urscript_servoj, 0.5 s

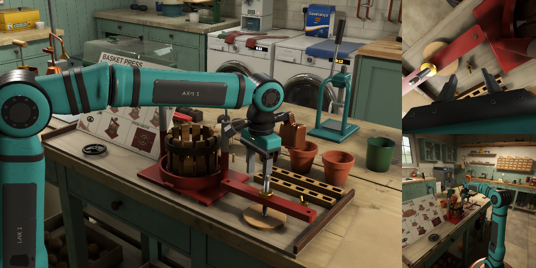R joints 11 2 96 0 82 -13, 668 -121 96, 0 0 -100, -2 100 0, 56. Camera 15 -969 660, 45 80 -39, 87 -49 0
servoj([0.1982, 0.0350, 1.6725, 0.0048, 1.4296, -0.2199])
rq_move(125)

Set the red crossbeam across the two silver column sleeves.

servoj([0.2809, -0.0345, 1.6681, 0.0035, 1.4996, 0.5638])
